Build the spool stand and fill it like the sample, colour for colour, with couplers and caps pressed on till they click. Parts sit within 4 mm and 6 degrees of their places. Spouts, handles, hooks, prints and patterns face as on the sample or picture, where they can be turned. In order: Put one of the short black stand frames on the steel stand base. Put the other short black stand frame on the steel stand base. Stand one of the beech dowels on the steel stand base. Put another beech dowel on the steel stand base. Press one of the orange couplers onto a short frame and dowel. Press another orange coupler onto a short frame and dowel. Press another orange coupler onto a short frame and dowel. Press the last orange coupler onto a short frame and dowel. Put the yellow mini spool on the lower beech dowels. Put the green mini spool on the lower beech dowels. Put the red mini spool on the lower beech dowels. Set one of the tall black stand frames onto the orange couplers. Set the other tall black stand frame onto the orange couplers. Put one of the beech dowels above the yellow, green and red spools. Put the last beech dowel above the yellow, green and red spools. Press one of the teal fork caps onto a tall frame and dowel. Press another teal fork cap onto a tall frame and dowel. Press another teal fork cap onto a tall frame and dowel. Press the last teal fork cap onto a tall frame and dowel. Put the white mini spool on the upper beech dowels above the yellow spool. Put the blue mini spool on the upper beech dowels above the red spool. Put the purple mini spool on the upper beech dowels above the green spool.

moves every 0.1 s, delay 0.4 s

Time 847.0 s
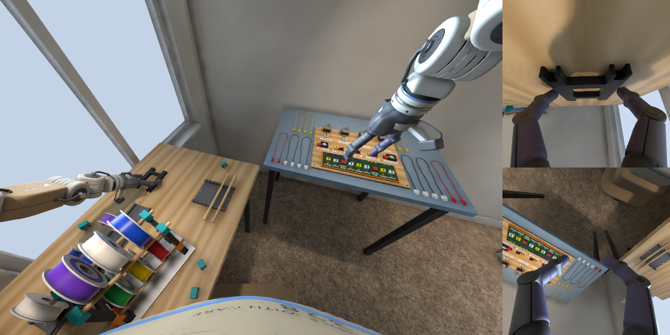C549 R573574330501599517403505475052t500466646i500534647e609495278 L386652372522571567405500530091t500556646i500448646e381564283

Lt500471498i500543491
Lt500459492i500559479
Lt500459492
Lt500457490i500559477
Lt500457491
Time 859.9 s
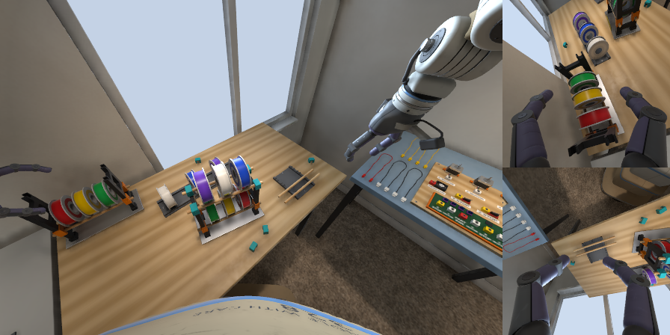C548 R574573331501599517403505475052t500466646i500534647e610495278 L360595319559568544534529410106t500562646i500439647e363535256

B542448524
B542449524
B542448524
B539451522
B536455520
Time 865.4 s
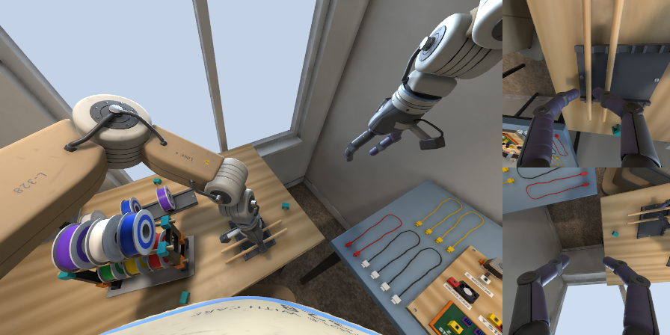C549 R573573330501599517403505475052t500466646i500534647e608495277 L509642300524597497455514588020t500518646i500482647e448542308

hold
hold
L498499499
L496499500
hold
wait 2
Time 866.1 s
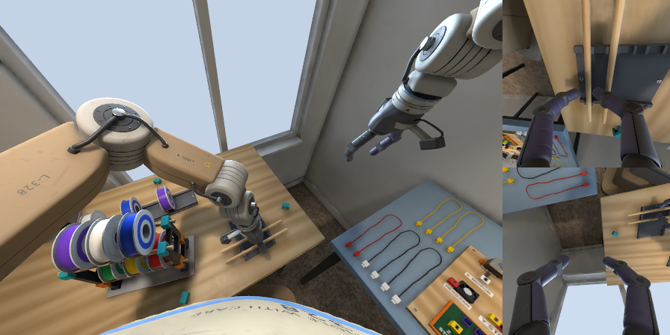C549 R573573330501599517403505475052t500466646i500534647e608495277 L509643300524597497455514588020t500518646i500482647e448542308

L499502498
L498505498e503502499
L498508499
L498510499501500499500
L498509499
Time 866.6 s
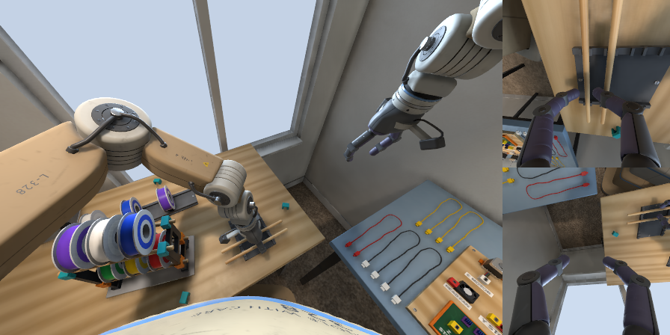C549 R573573330501599517403505475052t500466646i500534647e608495277 L508643300524597497455514588020t500518646i500482647e447542308

L498506499
L499503499
L500501500
L499500500
hold
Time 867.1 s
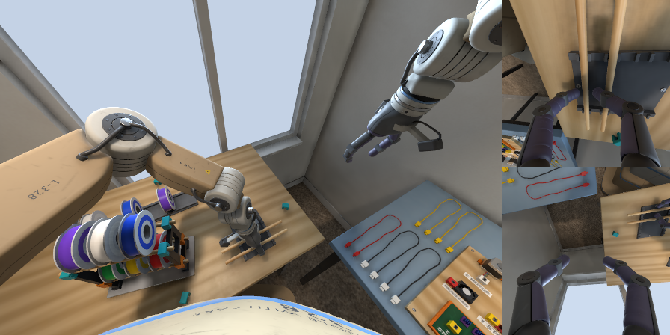C549 R573574330501599517403505475052t500466646i500534647e608495278 L507649300525597498455514588020t500518646i500482647e447546308

Lt500502501
Lt500503501
Lt500497501i500505500
Lt500496501
L499500500499500500500t500495500i500505500
Lt500494500i500506500
Lt500494500i500501500
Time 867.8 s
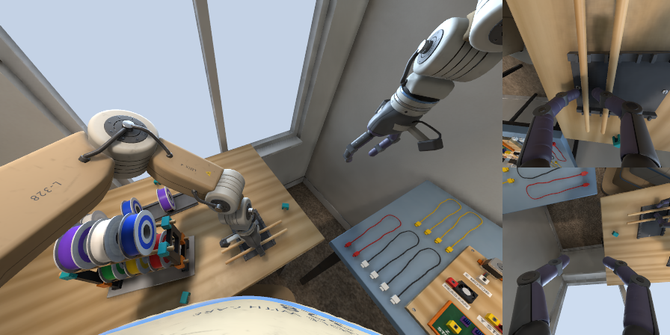C549 R573574330501599517403505475052t500466646i500534647e608495278 L508650300525597498455514588018t500517646i500482647e448547308

Lt500495500i500500499
Lt500498499i500505498
Lt500496497i500512496
Lt500494497i500515495
L499497499t500494497i500513495
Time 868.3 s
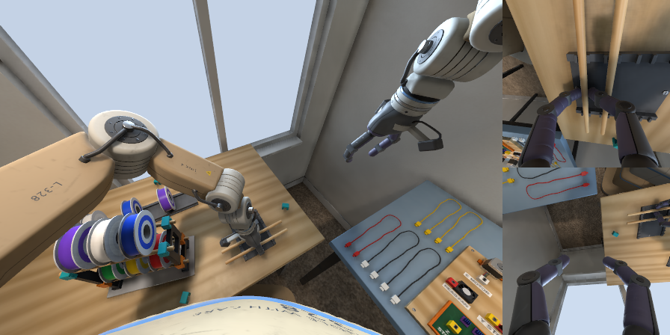C549 R573574330501599517403505475052t500466646i500534647e608495278 L507650300525597497455514588007t500509647i500485647e448547307

L499492499i500512496
L498485499
L494475501500498501500t500493497i500511496
L488467504499494501500
L477463509497485502500
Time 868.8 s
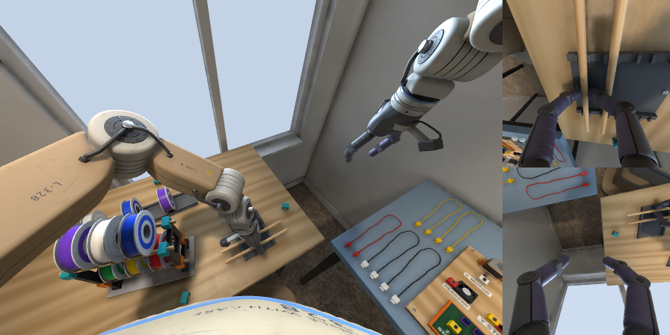C549 R573574330501599517403505475052t500466646i500534647e608495278 L507650300525597497455514588005t500509646i500487647e448547307

Re499501501 L466462515495475504500e469471502
L459465519494469505500e465472500
L456469520494467505500e465476497
L455472520494467505500
L454471521495467505500
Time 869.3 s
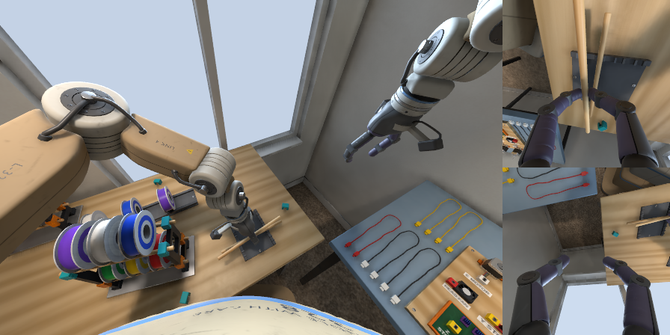C549 R573574330501599517403505475052t500466646i500534647e608495278 L498632305522598499436515575005t500509646i500488647e437533309

L453472521495468505500
L454473520496469505500
L453473520496468505500
L452474520497469505500e474486487
L450477518498471505500e477486486
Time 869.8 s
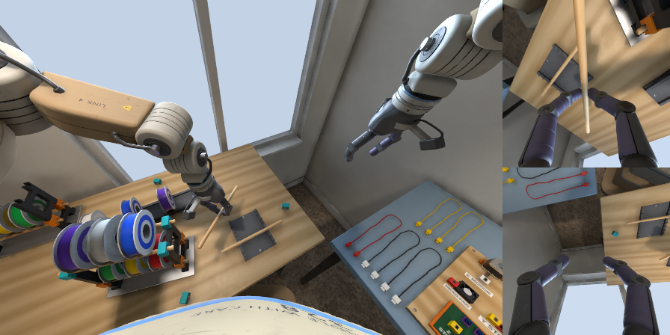C549 R573573330501599517403505475052t500466646i500534647e608495277 L473616317514599500403514522005t500509646i500488647e416521306

L447480517499470505500e476489485
L446484514500472505500e478494486
L443486512501474505500e479496486
L442490508502476506500e480495485
L442492505503478506500e481493483
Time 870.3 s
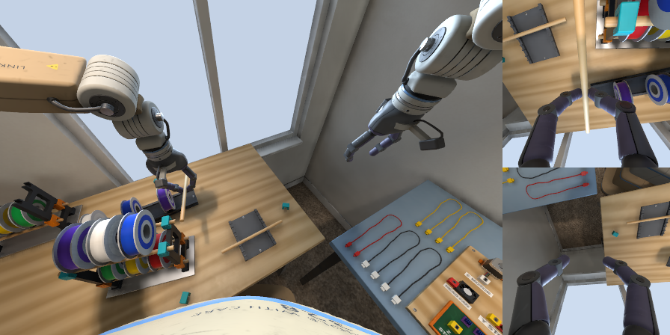C549 R573573330501599517403505475052t500466646i500534647e608495277 L449604327506600501405506470005t500509646i500488647e403515299

L441494502504479505500e478497481
L441497499505480504500e476503480
L441498498506482504500
L441498497506483504500
L439498496506482504500
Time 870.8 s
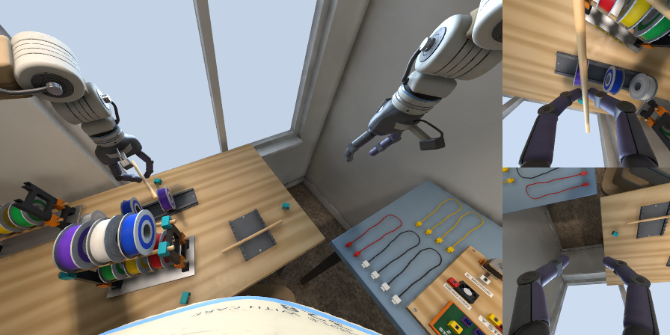C549 R573573330501599517403505475052t500466646i500534647e608495277 L417598333497600505430501429005t500509646i500488647e390512290

L439497496507482504500
L440497495507482504500
L441496494507482503500
L441495494508482503500
L440494493508482503500
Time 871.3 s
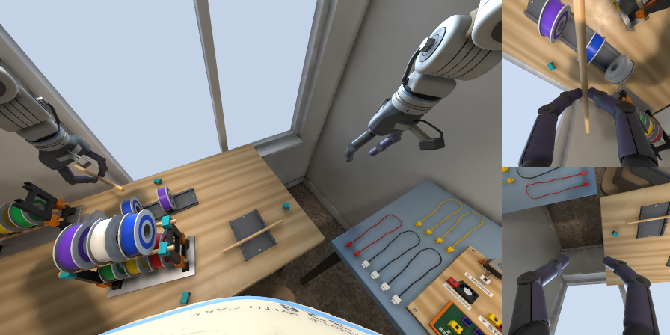C549 R573573330501599517403505475052t500466646i500534647e609495277 L383598332488599512459506409005t500509646i500488647e375516276

L441494492508482503500
L442493491509482503500
L441493490510481503500
L442494490511481502500
L442496489511481502500
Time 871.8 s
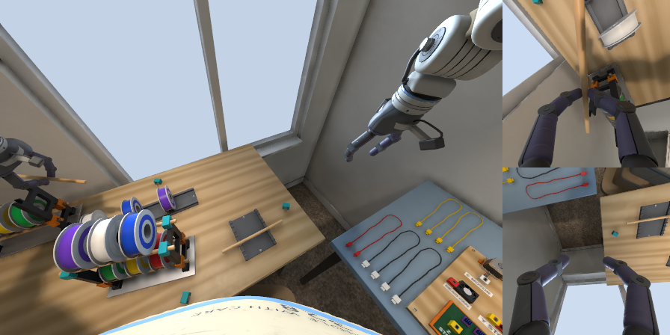C549 R573573330501599517403505475052t500466646i500534647e609495278 L350596329479596520492518402005t500509646i500488647e367523264

L447499489511482502500
L457505491509486503500e498512500
L468512493506490503500
L482513496504495502500
L493509499
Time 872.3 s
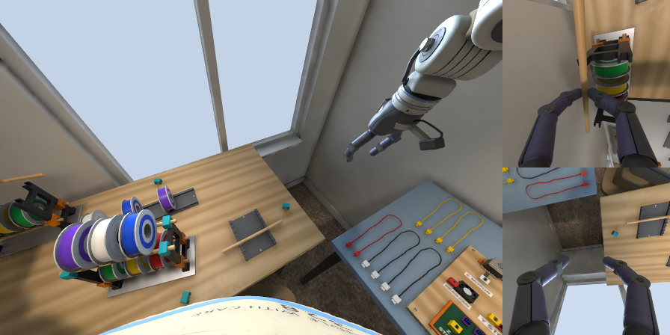C549 R573573330501599517403505475052t500466646i500534647e609495278 L315595324469591529529538412005t500509646i500488647e363529257

L498504499
hold
hold
L502498499
L502499499
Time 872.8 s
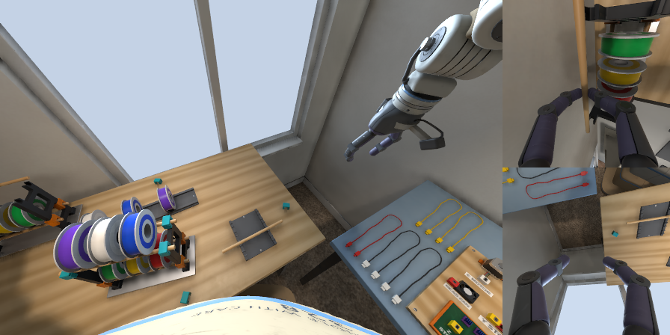C549 R574573330501599517403505475052t500466646i500534647e609495278 L305601322464588531536544418005t500509646i500488647e363533257

L502503498500500501500
L503507497
L503508497501500501500
L502506498
L502504498
L501502499
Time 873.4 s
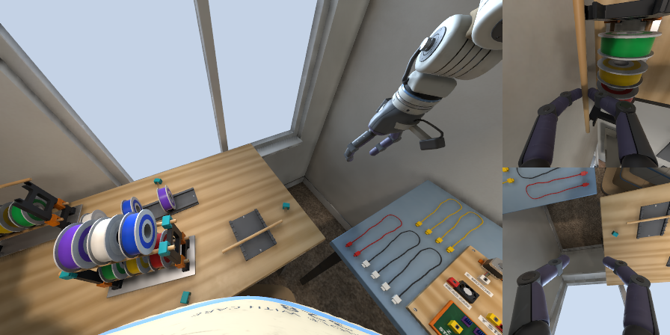C549 R573573330501599517403505475052t500466646i500534647e609495278 L305604321463588531536544418005t500509646i500488647e362534256

hold
hold
hold
hold
L502498499
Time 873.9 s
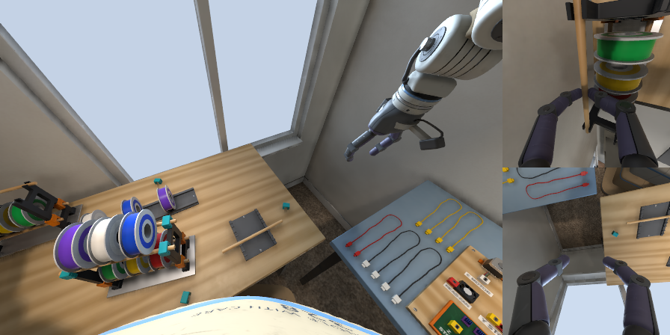C549 R573573330501599517403505475052t500466646i500534647e609495278 L305607321463587532536545418005t500509646i500488647e362536255

L503498498
L504497498
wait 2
L500498498499500500500t500494497i500509497
L499498498t500497499i500504499
Lt500501500i500499500
L501497498t500503500i500497500
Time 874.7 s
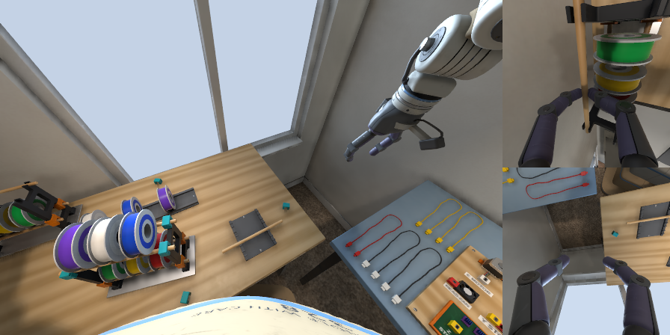C549 R573573330501599517403505475052t500466646i500534647e609495278 L306606321463587532536545418005t500509646i500488647e362536254

L501492498t500505500i500496500
L503485498500501500500t500509500i500494499
L511478500498502500500t500506500i500497499
L522475503495505500500
L537479507491513501500
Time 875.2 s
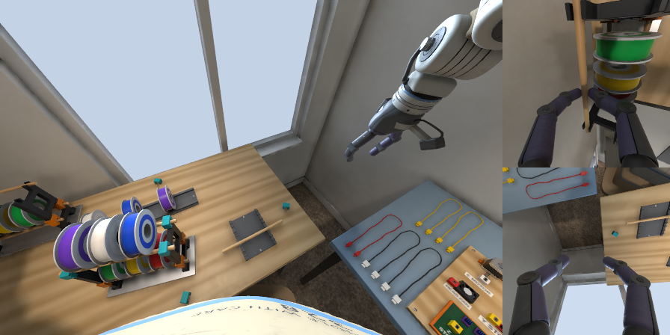C549 R573573330501599517403505475052t500466646i500534647e609495278 L305606321463588531536544418009t500511646i500486648e362535255

L549486510488520502500
L556493512487524502500
L560499511486526501500
L562503509487526501500
L562505508488525501500
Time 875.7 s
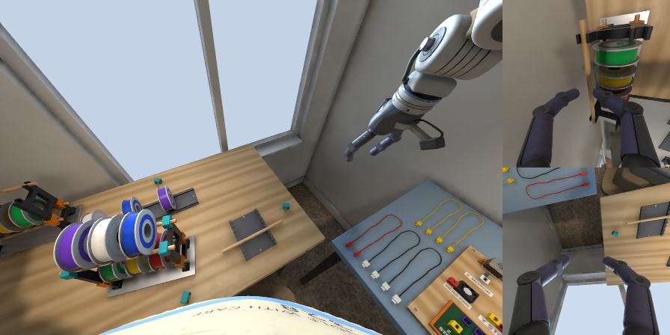C549 R574573330501599517403505475052t500466646i500534647e609495278 L317596323466590528522536410020t500518646i500482646e362532256

L561507506489524500500
L562508504489524499500
L563508503489525499500e515482525
L562508502490524499500e518481527
L563508501490524499500e522481529
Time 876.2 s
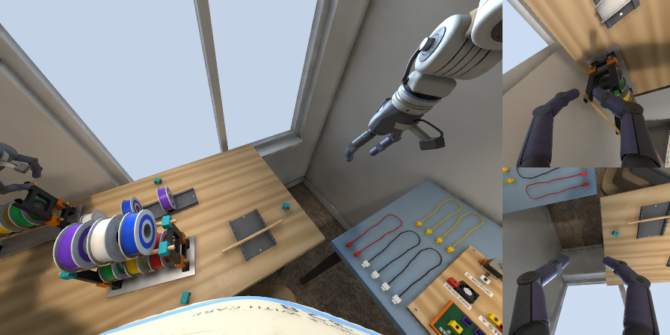C549 R573573330501599517403505475052t500466646i500534647e609495278 L346597329472594521481516403020t500518646i500482646e365529262

L562509500490524499500e525485531
L561508500491524498500e527490531
L562508500491524497500
L562508500491524497500
L562507500492524497500
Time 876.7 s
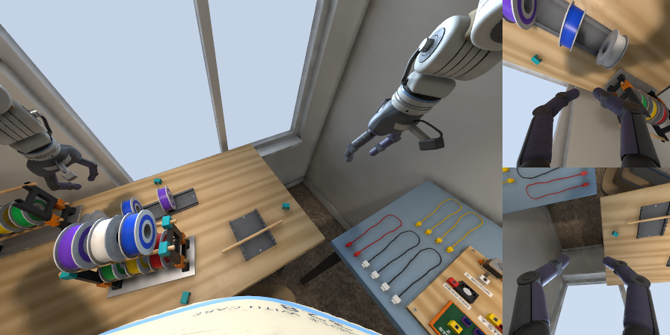C549 R573573330501599517403505475052t500466646i500534647e608495278 L379602331479597513439498420020t500518646i500482646e373520275

L562508500493524497500
L561508499493524496500e539500526
L561509497494525496500e539501523
L559510495496525495500e538505520
L559512491497525495500
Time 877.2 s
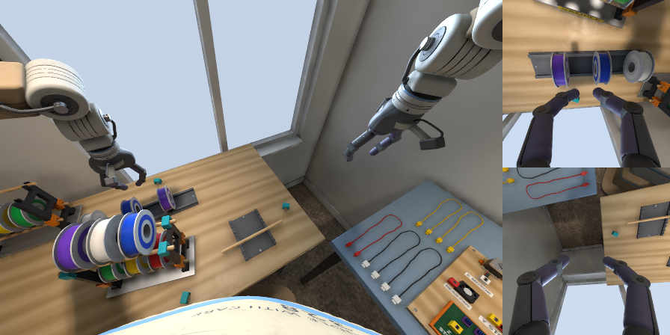C549 R573573330501599517403505475052t500466646i500534647e608495277 L412607331486599505411490456020t500518646i500482646e389517291

L557513489498525494500
L556515486500526494500
L555517482501527494500
L553518480503527494500
L551519478504527493500
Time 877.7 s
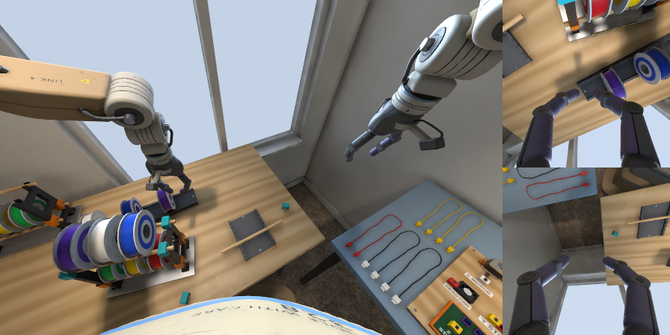C549 R573573330501599517403505475052t500466646i500534647e608495277 L445613329493600500400493503020t500518646i500482646e410519303

L550519477504527493500
L549520477505528494500
L546522478507528494500
L542523480507526495500
L533524484505520496500
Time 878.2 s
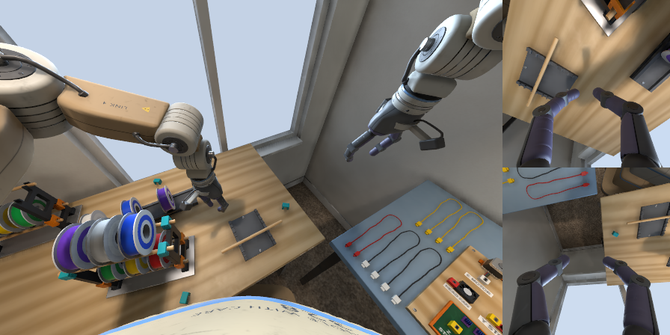C549 R573573330501599517403505475052t500466646i500534647e608495277 L476623320505600503415503552020t500518646i500482646e427526308

L524524488504513497500e521518497
L512520493503506498500
L505514496501503499500
L501507499
L499501499
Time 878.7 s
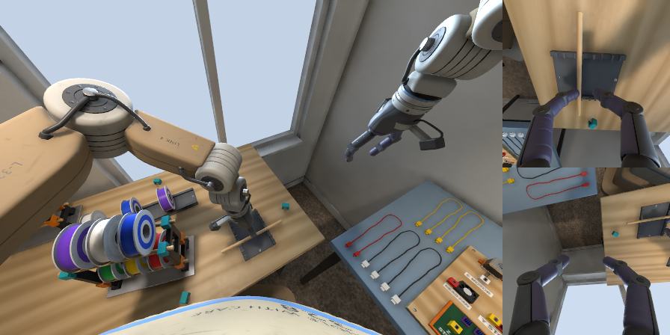C549 R573573330501599517403505475052t500466646i500534647e608495277 L502638308517598508452501587020t500518646i500482646e447539308

hold
hold
hold
hold
L498499500
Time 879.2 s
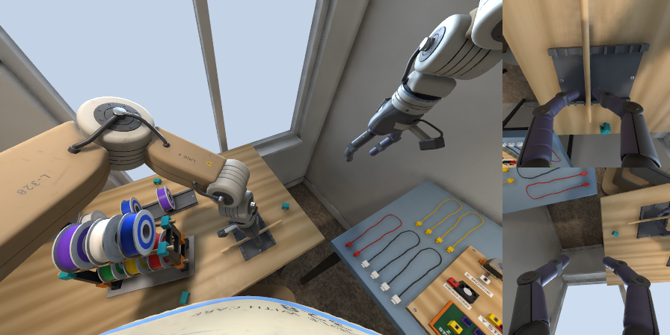C549 R573573330501599517403505475052t500466646i500534647e608495277 L505643307518598508455501590020t500518646i500482646e448542308

L497499500
L497499499
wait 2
L499502499
L498505500501499500500
L498507500
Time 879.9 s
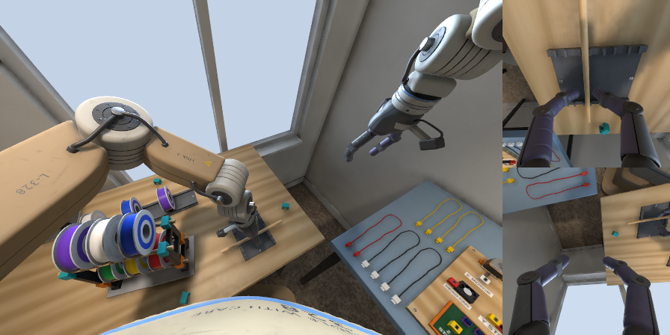C549 R573573330501599517403505475052t500466646i500534647e608495277 L504643307518598509455501589020t500518646i500482646e448542308

L498509499
L499509499
L499507499
L499504499
hold
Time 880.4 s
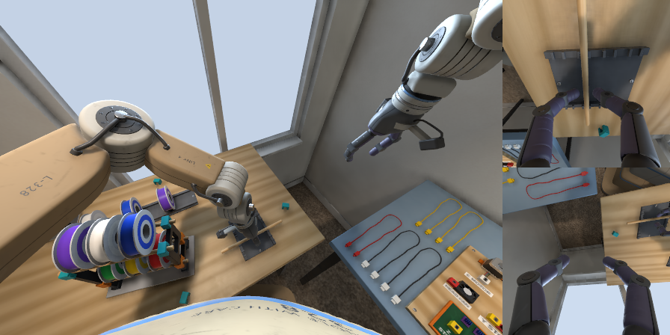C549 R573573330501599517403505475052t500466646i500534647e608495277 L504646307518598509455500589020t500518646i500482646e448545308

hold
hold
Lt500495500i500505500
L499499499500501499500
Lt500495500i500505500
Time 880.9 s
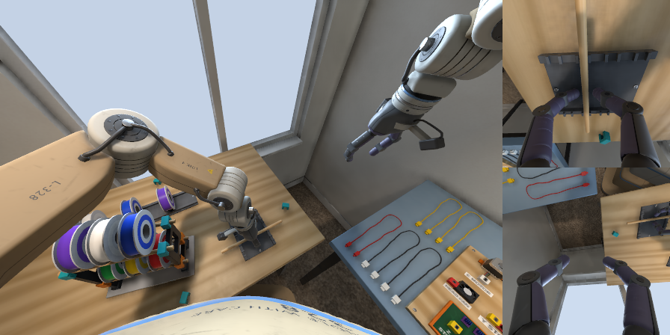C549 R573573330501599517403505475052t500466646i500534647e608495277 L504649307518598509455500589020t500518646i500482646e448547307

Lt500495500i500505500
Lt500495500i500505500
Lt500495500i500501500
Lt500497498i500505498
Lt500495497i500510496
Lt500495497i500511495
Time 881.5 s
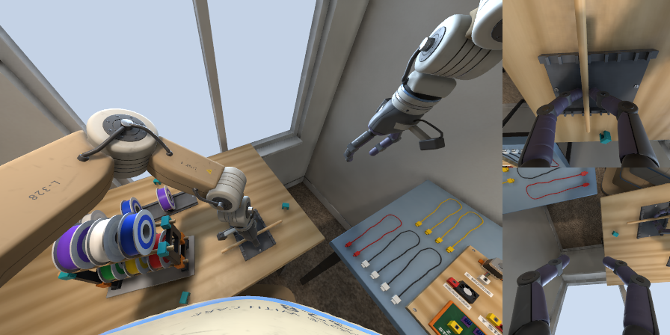C549 R573573330501599517403505475052t500466646i500534647e608495277 L504649307519598509455500589008t500512646i500487647e448547307

Lt500493497i500511495
L499497499i500510496
L499492499
L498485499
L495476501
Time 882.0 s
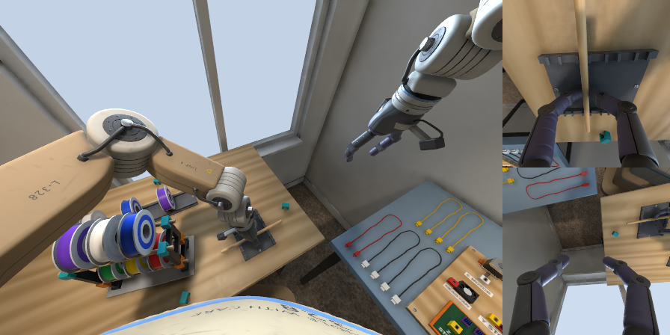C549 R573573330501599517403505475052t500466646i500534647e608495277 L504649307519598509455500589005t500510646i500489646e448547307

L490468505500500501500
Re499501502 L477465513501501502500e481469503
L464466521501502503500e469466502
L455470525501502504500
L451472527501501504500
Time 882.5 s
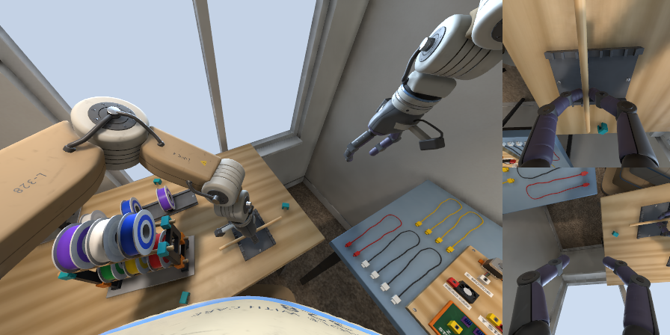C549 R573573330501599517403505475052t500466646i500534647e608495277 L502641308519598509455500589005t500510646i500489646e446542308

L449476526502501503500
L448479524502501503500
L446480522502501503500e459483488
L444481520503501502500e459485485
L443482518503501501500e458489482
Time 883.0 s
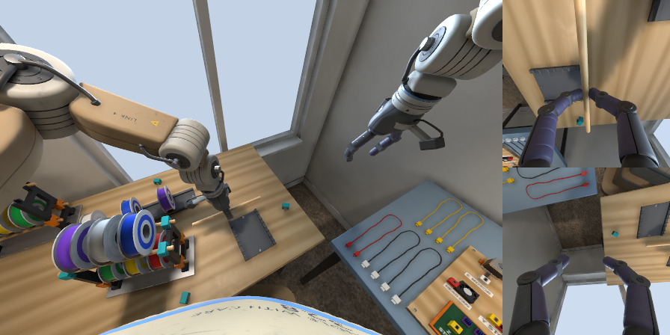C549 R573573330501599517403505475052t500466646i500534647e608495277 L481625321514598512458495590005t500510646i500489646e429526308

L443484516503500501500e456499480
L442484516503500501500e458503478
L442484515504500501500e460506476
L443484515504500501500e465507476
L443485514504500502500e472504477
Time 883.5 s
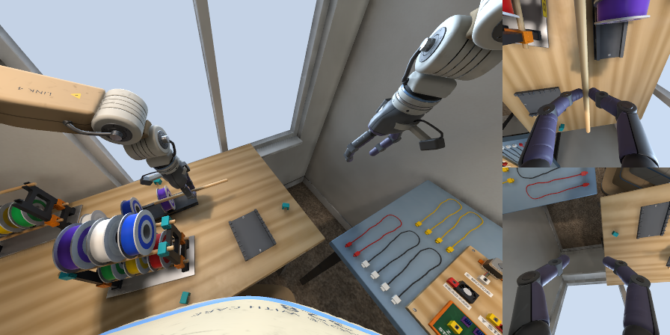C549 R573573330501599517403505475052t500466646i500534647e608495277 L451615333511598516460490591005t500510646i500489646e404517301

L444485514504500502500e477505479
L450485513503500501500e483507484
L460488510502500501500
L470491507502500501500
L480493505502500501500
